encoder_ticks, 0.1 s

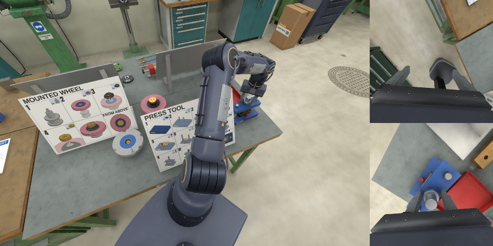R joints 54 41 -57 69 39 67 149, 111 -731 117, 0 1 -100, 97 25 0, 50. L joints 10 6 -22 84 -15 81 -6, 360 479 327, 0 0 -100, 42 -91 0, 110. Torso joints 586. Base. Head -52 55. Camera 16 -58 739, 36 -45 -82, -78 -62 0
2659,2515,1405,2837,2489,2808,3741,50,2162,2113,1797,2998,1878,2964,1985,110,586,0,0,2048,1460,2670

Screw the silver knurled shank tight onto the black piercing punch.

2657,2511,1403,2836,2486,2811,3742,50,2162,2113,1797,2998,1878,2964,1985,110,586,0,0,2048,1460,2670
